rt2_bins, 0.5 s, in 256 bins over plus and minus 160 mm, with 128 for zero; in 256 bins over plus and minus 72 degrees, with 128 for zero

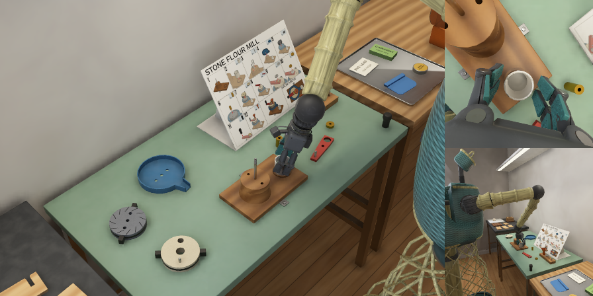R 606 -77 62, 26 13 -96, 44 -90 0, 68. Base. Camera 14 1030 1299, 44 -58 -69, -82 -58 -3

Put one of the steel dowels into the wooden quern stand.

0 124 101 162 122 128 126 100 128 128 128
